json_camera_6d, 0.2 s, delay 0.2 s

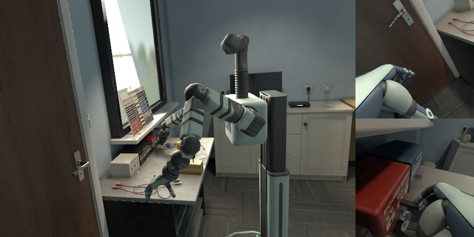R -161 208 2050, -53 75 38, 38 -20 91, 11, tips 14 23 91, 14 57 92, 6 36 62, -8 34 57. L -66 305 1036, 10 91 41, 99 -4 -17, 81, tips 13 10 103, 18 -89 104, 3 -90 105, -11 -90 102. Base. Camera 739, -8 -96 -25
{"right": {"position": [-0.161, 0.208, 2.050], "rotation": [-0.759, -0.626, 0.180, 0.377, -0.196, 0.905], "gripper": 0.011, "thumb": [0.014, 0.023, 0.091], "index": [0.014, 0.057, 0.092], "middle": [0.006, 0.036, 0.062], "ring": [-0.008, 0.034, 0.057]}, "left": {"position": [-0.066, 0.305, 1.036], "rotation": [0.134, -0.421, 0.897, 0.985, -0.039, -0.166], "gripper": 0.081, "thumb": [0.013, 0.010, 0.103], "index": [0.018, -0.089, 0.104], "middle": [0.003, -0.090, 0.105], "ring": [-0.011, -0.090, 0.102]}, "base": [0.000, 0.000, 0.000]}

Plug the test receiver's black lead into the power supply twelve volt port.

{"right": {"position": [-0.154, 0.202, 2.047], "rotation": [-0.759, -0.625, 0.180, 0.376, -0.195, 0.906], "gripper": 0.009, "thumb": [0.015, 0.024, 0.090], "index": [0.014, 0.055, 0.092], "middle": [0.005, 0.036, 0.064], "ring": [-0.008, 0.034, 0.057]}, "left": {"position": [-0.066, 0.305, 1.036], "rotation": [0.134, -0.421, 0.897, 0.985, -0.039, -0.166], "gripper": 0.081, "thumb": [0.013, 0.010, 0.103], "index": [0.018, -0.089, 0.104], "middle": [0.003, -0.090, 0.105], "ring": [-0.011, -0.090, 0.102]}, "base": [0.000, 0.000, 0.000]}
